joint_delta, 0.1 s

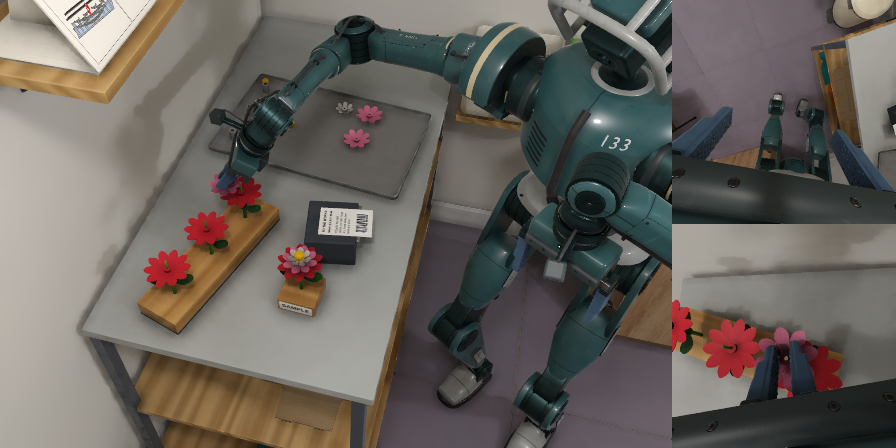R joints 46 76 -46 99 50 -78 -113, 494 -534 180, 38 -40 -83, -72 -70 1, 14. L joints 112 38 -77 104 -66 110 -108, 390 147 400, 0 0 -100, 0 -100 0, 110. Torso joints 423. Base. Camera 997 346 1197, -44 -47 -76, -73 68 0

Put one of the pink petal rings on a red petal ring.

R575403472408467489436487 L500500500499501501500500 B500500500
